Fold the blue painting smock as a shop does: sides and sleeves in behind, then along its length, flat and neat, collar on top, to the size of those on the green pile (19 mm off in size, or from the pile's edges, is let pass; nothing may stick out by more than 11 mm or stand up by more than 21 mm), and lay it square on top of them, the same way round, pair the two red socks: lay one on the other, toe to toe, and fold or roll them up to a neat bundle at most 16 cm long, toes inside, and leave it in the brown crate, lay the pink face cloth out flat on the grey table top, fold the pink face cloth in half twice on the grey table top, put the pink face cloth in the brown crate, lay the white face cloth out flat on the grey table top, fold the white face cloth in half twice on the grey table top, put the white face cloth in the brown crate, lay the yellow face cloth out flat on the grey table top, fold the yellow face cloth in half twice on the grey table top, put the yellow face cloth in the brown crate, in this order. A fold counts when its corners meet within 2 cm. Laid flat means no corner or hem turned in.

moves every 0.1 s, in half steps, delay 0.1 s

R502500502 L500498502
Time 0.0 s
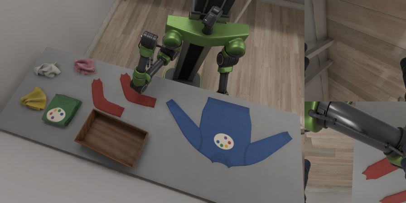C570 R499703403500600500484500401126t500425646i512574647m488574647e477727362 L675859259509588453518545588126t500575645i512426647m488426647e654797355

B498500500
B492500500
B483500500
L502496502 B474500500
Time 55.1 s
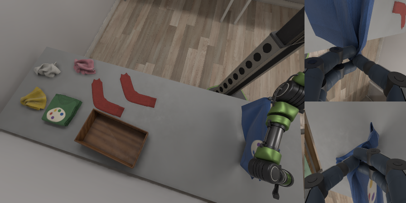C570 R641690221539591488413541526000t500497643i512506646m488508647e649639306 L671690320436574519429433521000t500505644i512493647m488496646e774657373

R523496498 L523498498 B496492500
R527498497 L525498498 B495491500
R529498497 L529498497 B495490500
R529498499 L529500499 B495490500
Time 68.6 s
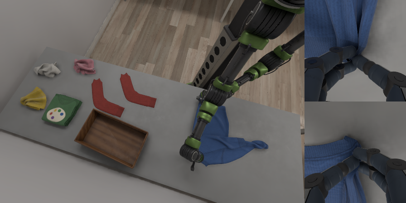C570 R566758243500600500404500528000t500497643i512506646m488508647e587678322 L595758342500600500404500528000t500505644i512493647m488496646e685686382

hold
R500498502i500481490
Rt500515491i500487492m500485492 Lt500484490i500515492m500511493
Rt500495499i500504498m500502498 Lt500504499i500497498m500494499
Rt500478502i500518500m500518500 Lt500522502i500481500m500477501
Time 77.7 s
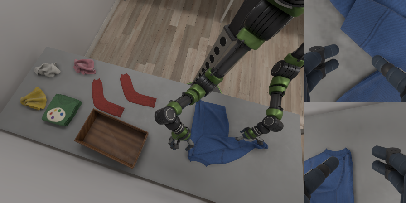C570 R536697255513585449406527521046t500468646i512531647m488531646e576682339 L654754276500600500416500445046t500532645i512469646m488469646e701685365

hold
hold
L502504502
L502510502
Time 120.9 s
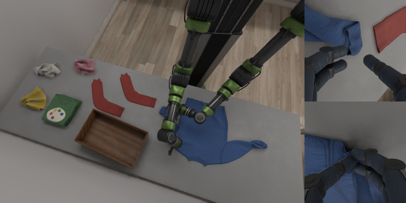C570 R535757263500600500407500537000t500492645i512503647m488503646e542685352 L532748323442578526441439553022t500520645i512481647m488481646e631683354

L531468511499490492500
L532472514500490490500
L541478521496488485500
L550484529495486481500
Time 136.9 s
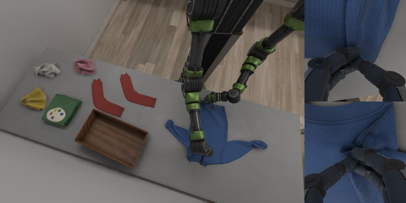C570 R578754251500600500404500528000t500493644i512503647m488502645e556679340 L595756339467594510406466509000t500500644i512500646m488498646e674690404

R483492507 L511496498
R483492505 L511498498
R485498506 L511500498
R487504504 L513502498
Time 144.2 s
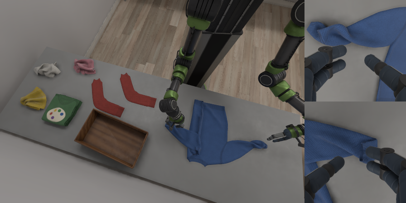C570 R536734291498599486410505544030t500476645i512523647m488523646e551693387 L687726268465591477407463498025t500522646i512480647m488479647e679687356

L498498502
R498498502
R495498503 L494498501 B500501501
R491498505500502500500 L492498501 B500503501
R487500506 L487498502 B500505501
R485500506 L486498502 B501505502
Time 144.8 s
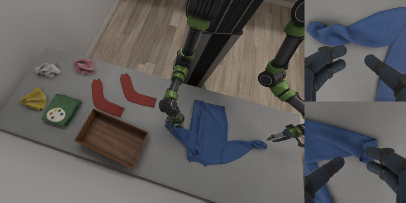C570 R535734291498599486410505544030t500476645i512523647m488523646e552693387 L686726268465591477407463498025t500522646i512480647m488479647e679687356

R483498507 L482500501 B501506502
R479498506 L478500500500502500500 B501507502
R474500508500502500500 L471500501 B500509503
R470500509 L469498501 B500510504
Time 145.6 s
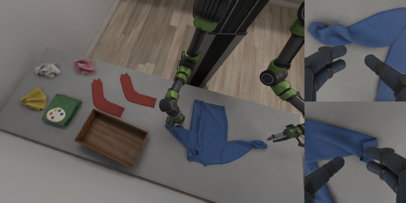C570 R536734292498599486410505544030t500476645i512523647m488523646e558693384 L687726268465591476407464498025t500522646i512480647m488479647e684689358

R459498513500502500500 L457498501500502502500 B501513505
R457498513500502500500 L453498500500504502500 B501514505
R453498512500504500500 L451498502 B501515505
R451498512 L451498502 B501516505
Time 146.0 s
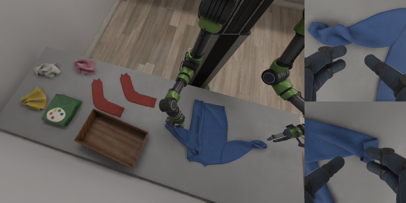C570 R536734291499599486410505544030t500476645i512523647m488523646e565693380 L687726268465591477407463498025t500522646i512480647m488479647e689689360

R451500514 L449500499500502500500 B501516505
R451500516502502502500 L449500499 B502516506
R451498516502504502500 L445498499500504500500 B502516506
R449498514 L445498499 B501516506
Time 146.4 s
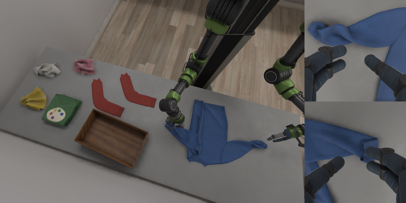C570 R536734291499599486410505544030t500476645i512523647m488523646e569693378 L687726268465591477407463498025t500522646i512480647m488479647e693690362

R447498513500504500500 L445498501498504500500 B501517505
R447498515 L445498503 B501517505
R449498515 L445498501500504502500 B501517506
R449498515500502500500 L447498499 B501517506
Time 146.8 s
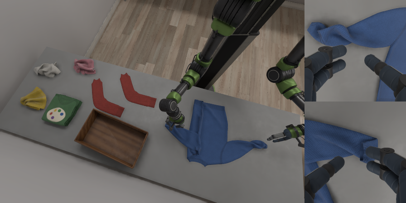C570 R536734291498599486410505544030t500476645i512523647m488523646e575692373 L687726268465591477407464498025t500522646i512480647m488479647e699691364

R449500515500504500500 L447498499 B502517506
R449498514 L447500499500502500500 B502516506
R451500514 L447500499498504500500 B501516505
R453498514500502500500 L449500501 B501515505
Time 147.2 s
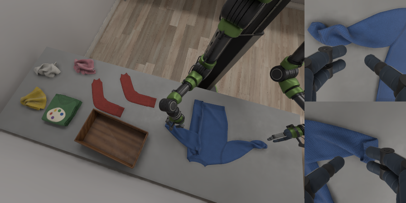C570 R536734291499599486410505544030t500476645i512523647m488523646e578692370 L687726268465591477407463498025t500522646i512480647m488479647e704691365

R453498514500504500500 L451498504 B501515505
R455498515 L453498502500502500500 B501515505
R457500513 L455498500 B501514505
R459498511500502502500 L458498499500504500500 B501513505
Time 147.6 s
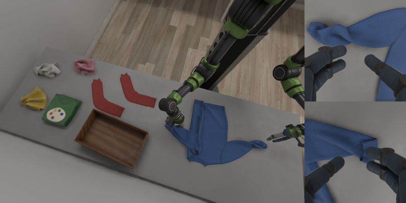C570 R535734292499599486410505544030t500476645i512523647m488523646e582691367 L686726268465591476407464498025t500522646i512480647m488479647e709691366

R462498510 L460498499 B501512504
R463498512500502500500 L462498499 B501512504
R466498510500502500500 L465498502500502502500 B501511504
R470498511 L469500503 B501510503
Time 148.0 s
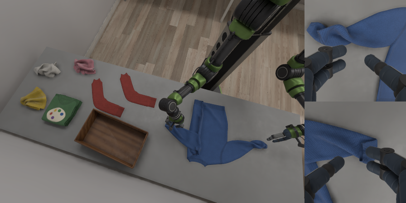C570 R535734291499599486410505544030t500476645i512523647m488523646e585690364 L686726268465591477407464498025t500522646i512480647m488479647e715691367

R474498510500502502500 L471500501 B501508503
R476498508 L475500502 B501507503
R479498506500502500500 L478498500500502500500 B500507502
R483498505 L482498501 B500506502
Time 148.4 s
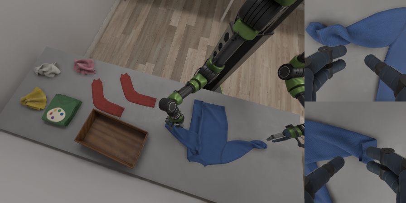C570 R535734291498599486410505544030t500476645i512523647m488523646e586690362 L686726268465591477407463498025t500522646i512480647m488479647e717691367

R487498506500502500500 L486498502 B500504501
R491498505 L489498502 B501503501
R493500503
R496498501 B500501501
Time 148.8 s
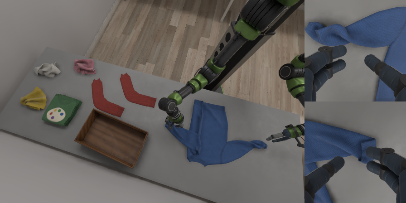C570 R535734292498599486411505544030t500476645i512523647m488523646e586689362 L685726268465591477407463498025t500522646i512480647m488479647e719691367

L500500502
hold
hold
R502498502
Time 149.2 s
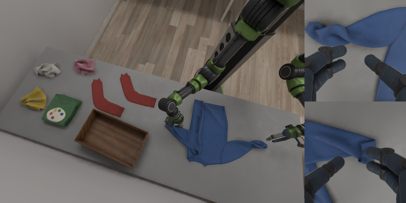C570 R534734291498599486411505544030t500476645i512523647m488523646e586689361 L685726268465591477407463498025t500522646i512480647m488479647e719691367

hold
hold
R501514508504506499500t500497500i500503500m500503500
R500530514508514499500
R499544520511518498500
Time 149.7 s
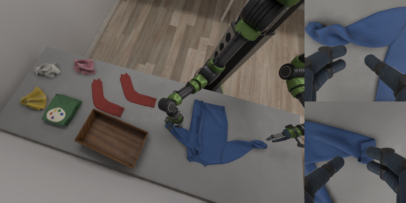C570 R534736292499599487411505546032t500475645i512524647m488524646e586689361 L685726268465591477407463498025t500522646i512480647m488479647e719691367

R499546520511520498500
R499546520511520498500
R499546520511520498500
R498546522511518498500
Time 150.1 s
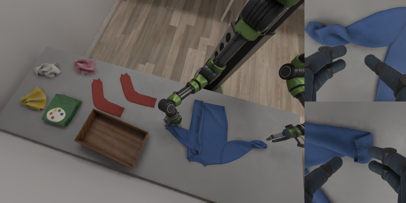C570 R534745296499600495419502558036t500473645i512526647m488526646e587689363 L685726268465591477407463498025t500522646i512480647m488479647e719691367

R499544520511518498500
R498534514
R499524508
R499518504500502500500
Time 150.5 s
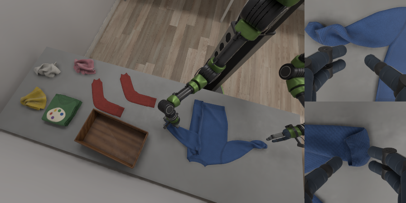C570 R533752298500600500423500564036t500473645i512526647m488526646e588690363 L685726268465591477407463498025t500522646i512480647m488479647e719691367

R502516502
R502516502
R502516502
R502516502
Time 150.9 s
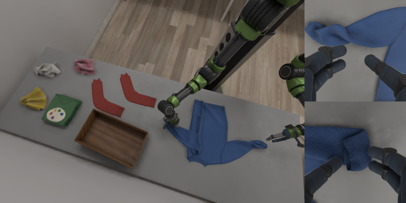C570 R533755299500600500424500565036t500473645i512526647m488526646e587689363 L685726268465591477407463498025t500522646i512480647m488479647e719691367

R502514502
R502516502
R502514502
hold
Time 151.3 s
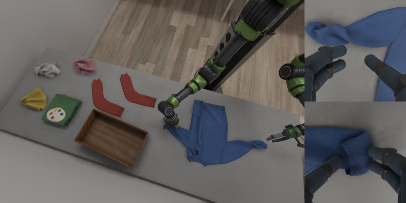C570 R533759299500600500424500565036t500473645i512526647m488526646e587689362 L685726268465591477407463498025t500522646i512480647m488479647e719691367

R502504502
hold
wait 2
R502498500t500505500i500495500m500495500
R504498499
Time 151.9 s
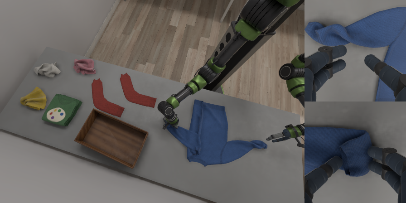C570 R533759299500600500424500565036t500473645i512526647m488526646e587689362 L685726268465591477407463498025t500522646i512480647m488479647e719691367

R507498497i500495500
R507498497t500505500i500495500m500495500
R507498497t500504500i500495500m500495500
R507498497t500504500i500495500
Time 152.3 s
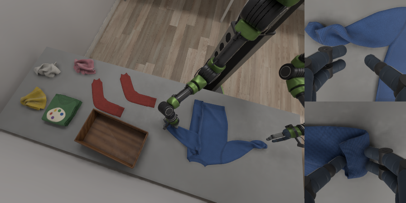C570 R534759298500600500424500565024t500479645i512520647m488520646e587689362 L685726268465591477407463498025t500522646i512480647m488479647e719691367

R509498497t500504500i500495500m500495500
R509498497t500504500i500495500m500495500
R509498495t500504500i500495500m500495500
R507498495t500504500i500495500m500495500
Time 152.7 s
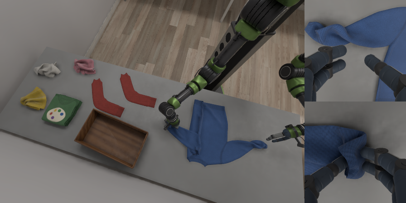C570 R535759297500600500424500565014t500483645i512515647m488515647e588690362 L685726268465591477407463498025t500522646i512480647m488479647e719691367

R507498495t500504500i500495500m500495500
R507498497t500504500i500494500m500495500
R507498497t500505500i500494500m500494500
R507500497t500505500i500494499m500494499
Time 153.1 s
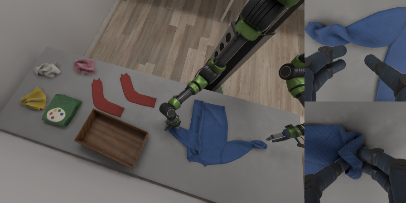C570 R536759296500600500424500565007t500487645i512511647m488512647e588690362 L685726268465591477407463498025t500522646i512480647m488479647e719691367

R506500499t500505500i500493499m500493499
Rt500501500i500492499m500492499
hold
Rt500501499i500492499m500494499
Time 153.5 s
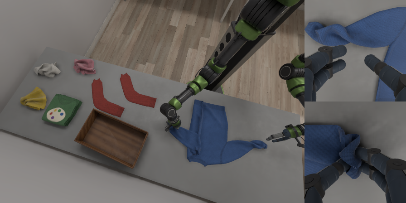C570 R537759296500600500424500565003t500488647i512507648m488509648e588690362 L685726268465591477407463498025t500522646i512480647m488479647e719691367

R502500500t500514494i500490495m500490495
Rt500524489i500483491m500483491
Rt500530483i500478486m500477487
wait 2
R504486503500498500500t500527485
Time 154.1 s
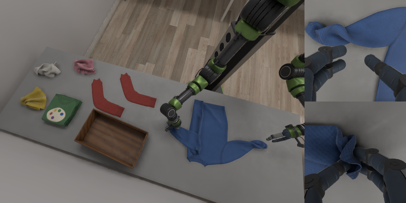C570 R537759295500600500424500565000t500490645i512505647m488506647e588690362 L685726268465591477407463498025t500522646i512480647m488479647e719691367

R506472501500496500500
R506462501500494500500
R508460499500494502500
R517462497496494501500
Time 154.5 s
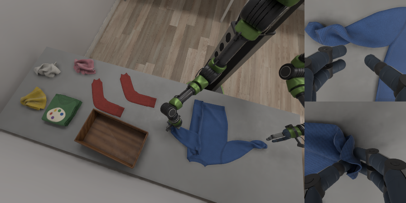C570 R537755295500600500422500563000t500490645i512505647m488506647e589690362 L685726268465591477407463498025t500522646i512480647m488479647e719691367

R527462497493492503500
R533464496489490502500
R536464494489490504500
R536464494489490504500
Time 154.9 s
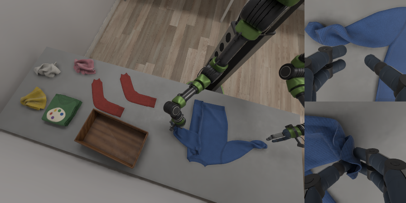C570 R542748294498600495419502558000t500490645i512505647m488506647e593691365 L685726268465591477407463498025t500522646i512480647m488479647e719691367

R536464494489490504500
R536464494489490502500
R536466494489490502500
R544470493491488505500
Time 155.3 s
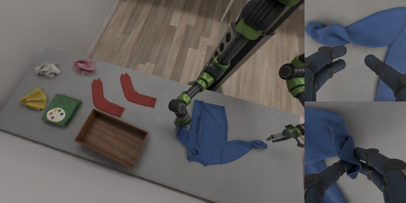C570 R548742293496599489416503554000t500490645i512505647m488506647e597692368 L685726268465591477407463498025t500522646i512480647m488479647e719691367

R552476491493486505500
R559480488493484505500
R561482488493484505500
R561482488493484505500
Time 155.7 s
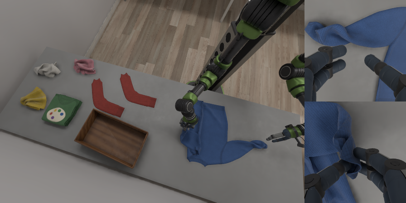C570 R557738290494599484411503546000t500490645i512505647m488506647e601693371 L685726268465591477407463498025t500522646i512480647m488479647e719691367

R561482488493482505500
R561482488493482505500
R561484488493484505500
R561482488493484505500
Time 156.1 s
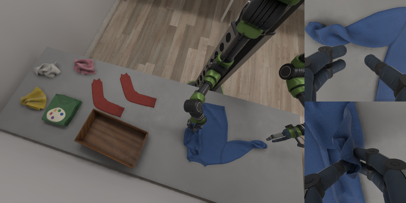C570 R568735288493598479407501536000t500490645i512505647m488506647e605693375 L685726268465591477407463498025t500522646i512480647m488479647e719691367

R561484488493484503500
R561490490495484503500
R563496490497486504500
R564502491500486502500
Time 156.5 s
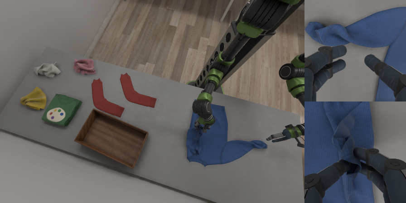C570 R579733286492597475404499527000t500491645i512505647m488506647e608693378 L686726268465591477407463498025t500522646i512480647m488479647e719691367

R564504491500486502500
R563504489500486502500
R565502489502486502500
R565502489502486502500
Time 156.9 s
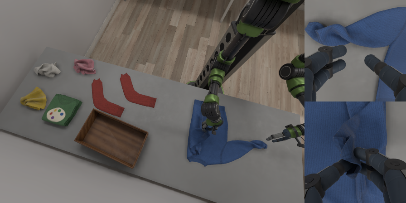C570 R590734284492597475402497519000t500491645i512505647m488506647e609693380 L686726268465591477407463498025t500522646i512480647m488479647e719691367

R564502491501486504500
R563504490499486504500
R564504491500486502500
R564504491500486502500
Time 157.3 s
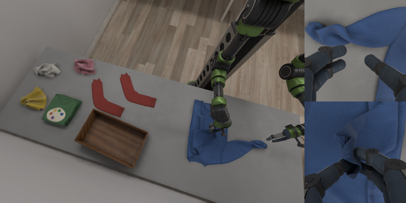C570 R602734281492597475401494510000t500491645i512505647m488506647e609693380 L686726268465591477407463498025t500522646i512480647m488479647e719691367

R563504489502486502500
R559508490502488502500
R552512493502490500500
R547516496502492500500
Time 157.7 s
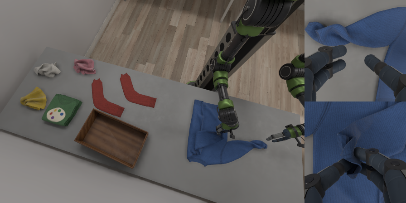C570 R614736279492597476400493502000t500491645i512505647m488505647e608693378 L686726268465591477407463498025t500522646i512480647m488479647e719691367

R547518496504492501500
R548518494504492501500
R548518494504492499500
R548516494502492498500
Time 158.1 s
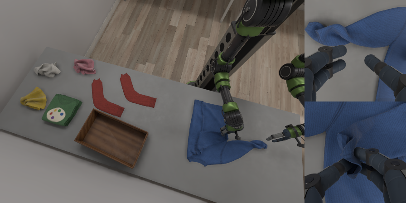C570 R621739278493597478400492498000t500491645i512506647m488505647e608693377 L686726268465591477407463498025t500522646i512480647m488479647e719691367

R548518494502492498500
R548518494502492500500
R546518494504492501500
R539518495504492501500
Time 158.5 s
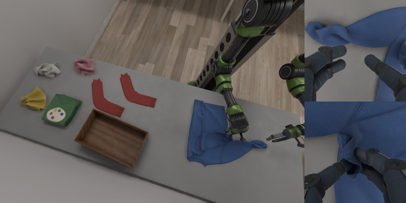C570 R630743277494598479401492493000t500491645i512506647m488505647e609693374 L686726268465591477407463498025t500522646i512480647m488479647e719691367

R535520496504494499500
R531522497504494499500
R531522497
R531520497502494500500
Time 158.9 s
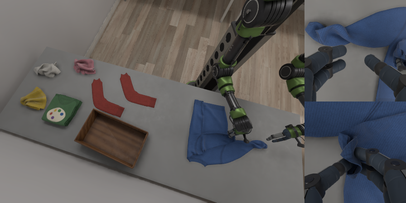C570 R636747276494598482401492489000t500491645i512506647m488505647e609693370 L686726268465591477407463498025t500522646i512480647m488479647e719691367

R529520499502494500500
R518512499
hold
hold
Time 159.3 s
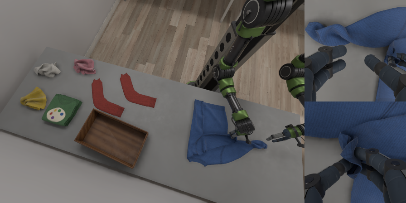C570 R641750275495598483401492486000t500491645i512506647m488505647e610693368 L686726268465591477407463498025t500522646i512480647m488479647e719691367

R500500502500500498500
hold
hold
hold
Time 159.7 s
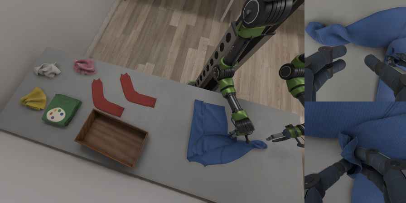C570 R641750275495598483401493486000t500491645i512506647m488505647e610693367 L686726268465591477407463498025t500522646i512480647m488479647e719691367

hold
R494490511498508498500
R488480522496518497500
R483474529495524495500
R482474531495526495500
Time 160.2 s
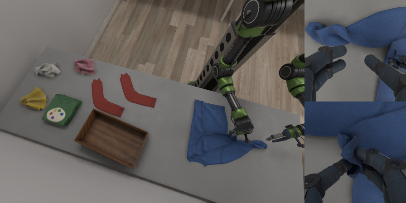C570 R640748277495598482400494493000t500491645i512506647m488506647e610693370 L686726268465591477407463498025t500522646i512480647m488479647e719691367

R480474531495528493500
R481476529495528493500
R477478528495530493500
R473482526495530493500
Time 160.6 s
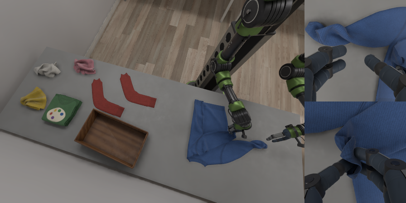C570 R636744283496598480401498510000t500491645i512505647m488506647e608693380 L686726268465591477407463498025t500522646i512480647m488479647e719691367

R471486525495532493500
R469486525495532493500
R469486527493532493500
R469486527493532491500i500478488
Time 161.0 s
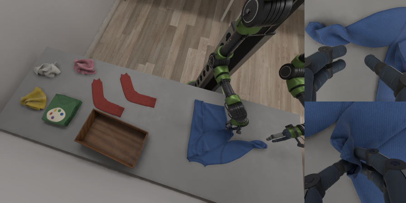C570 R631741287497598478404503529000t500491645i512505647m488506647e607693389 L686726268465591477407463498025t500522646i512480647m488479647e719691367

R469488527495532491500
R469488525495532491500
R469486525495534493500
R469488525495534493500
